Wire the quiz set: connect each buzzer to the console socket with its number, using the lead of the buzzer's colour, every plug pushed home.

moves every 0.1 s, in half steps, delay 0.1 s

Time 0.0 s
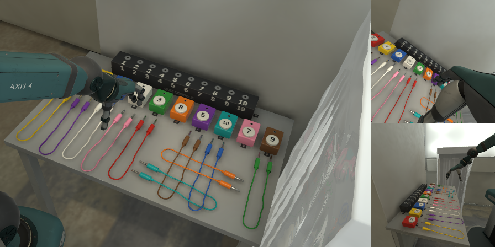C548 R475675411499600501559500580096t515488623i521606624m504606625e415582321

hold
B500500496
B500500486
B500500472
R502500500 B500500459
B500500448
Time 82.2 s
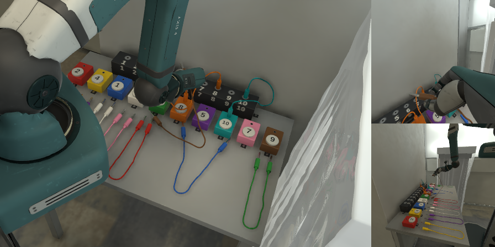C548 R516672446492567574598491519002t515535624i516559625m507544563e499555407

hold
hold
hold
hold
hold
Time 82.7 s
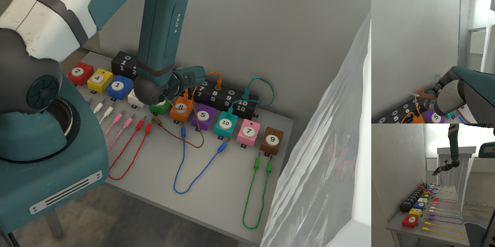C548 R516672446492567574598490520002t515535624i516559625m507544563e499554407

R500500496500500500500
R505502472496502496500
R511506441492504490500
R518510415487506485500
R521512399483506479500
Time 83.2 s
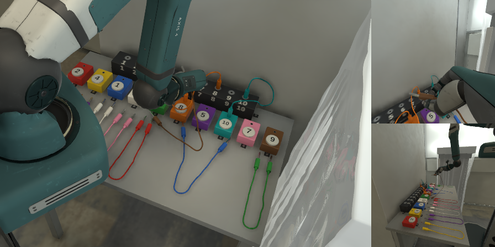C548 R518673440495570572597487519002t515535624i516559625m507544563e501555405

R527516391477506475500
R532520388471506473500
R539526392467506474500
R545532396463504474500
R551538399459504474500
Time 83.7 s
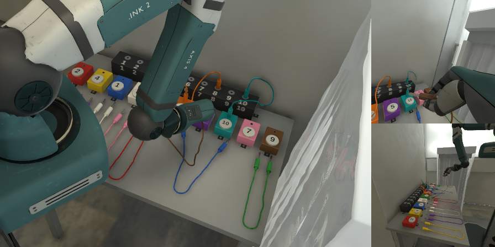C548 R526678411516583553594470519002t515535624i516559625m507544563e516561393

R557540405457502474500
R568544418453498476500
R581546440451492478500
R592540491451480478500
R594530541451468478500t501514495i503485494m500501500
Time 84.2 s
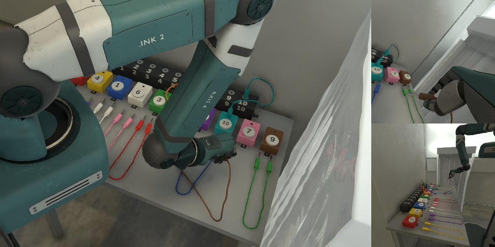C548 R544690388537591518584459535002t515535624i516559625m507544563e528570376

R590522576453460480500
R581518592453458480500
R577516596457458478500
R575516596461460480500
R573516598463464480500
